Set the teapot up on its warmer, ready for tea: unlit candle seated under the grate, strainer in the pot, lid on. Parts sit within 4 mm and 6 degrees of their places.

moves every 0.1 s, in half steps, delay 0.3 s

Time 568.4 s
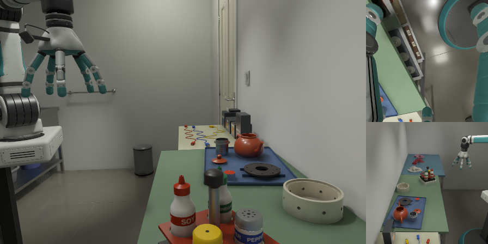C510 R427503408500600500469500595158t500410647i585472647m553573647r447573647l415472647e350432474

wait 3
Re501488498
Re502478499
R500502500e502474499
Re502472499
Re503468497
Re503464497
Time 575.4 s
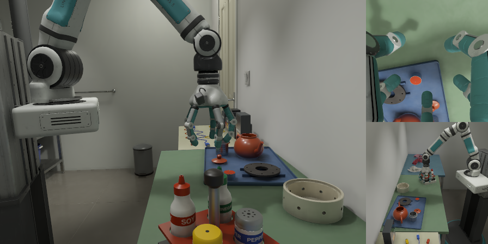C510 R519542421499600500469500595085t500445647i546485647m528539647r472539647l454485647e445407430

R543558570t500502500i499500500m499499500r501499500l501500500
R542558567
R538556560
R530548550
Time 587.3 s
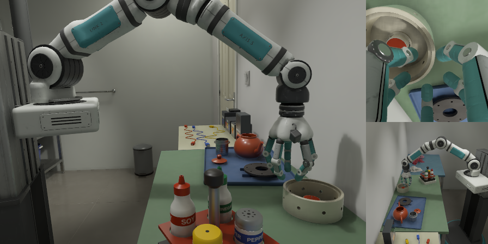C510 R569562406500600500469500595051t500466647i532490647m520527647r481527647l468489648e484444421

Rt500475495i530490486m516522495r484522495l470490485
Rt500489496i513495491l485495490
Ri511496491l490497493
Ri508497493m501501499l493498495
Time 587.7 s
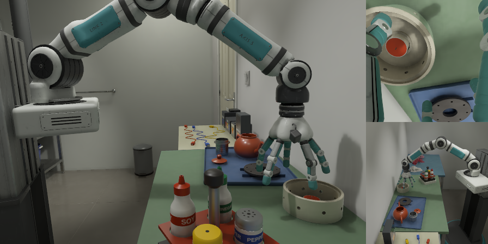C510 R569562406500600500469500595148t500417649i598469641m548566649r453565650l402468640e484444421

R497494503t500508500m498497499r501498499l495499496
R498488508t500512500m496494499r504495499
R497486520500498500500t500512500m495493499r505492499
R493488535502496501500t500509500m495492500r506492500l498499498
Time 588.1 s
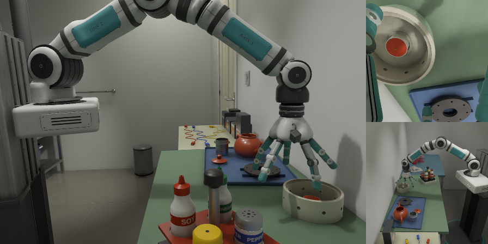C510 R569562406500600500469500595158t500410646i611464631m552572647r448572647l389464631e484444421

R491492549502494501500t500506500m494492500r506492500
R490496560504490501500t500504500m494491500r506492500
R489502563504490501500t500504500m493491500r507491500
R489504565504488501500t500505500m493491500r507491500
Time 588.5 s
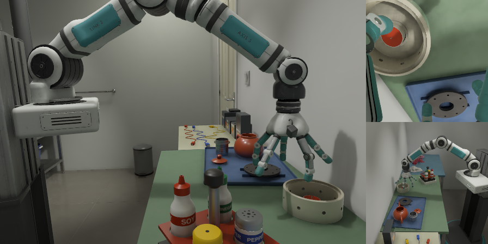C510 R568560412500600501467499595138t500425647i612463630m546563647r454563647l389464631e483442423

R491504566506488502500t500506500m493491500r507491500
R491506564505488503500t500507500m493491500r507491500
R489510563505486503500t500508500m493491500r507490500
R489510563506486502500t500508500m493491500r507490500
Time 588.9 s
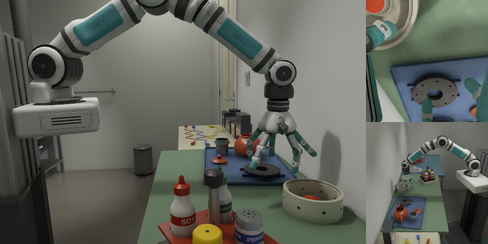C510 R566560426499600503459496591116t500431647i612463630m538552647r462553647l387463629e483440429

R489510563506486502500t500508500m493490500r507490500
R490512561503486503500t500508500m493490497r507490497
R492514562503486503500t500509500m493490493r507490493
R491516564506486502500t500510500m494491490r506491489
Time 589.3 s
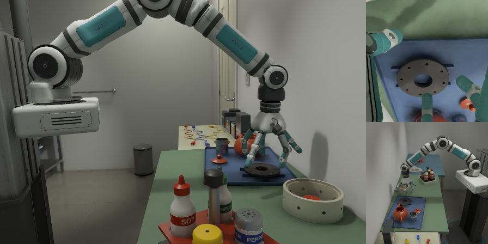C510 R564563440496600507450492586092t500440647i612463630m530542647r470541647l387463629e483441435

R490516561506488502500t500510499m497496494r503496494
R490518560505488503500t500511494m498497494r502497494
R491520556503488503500t500511490m498497495r502497495
R492522545504490501500t500511488
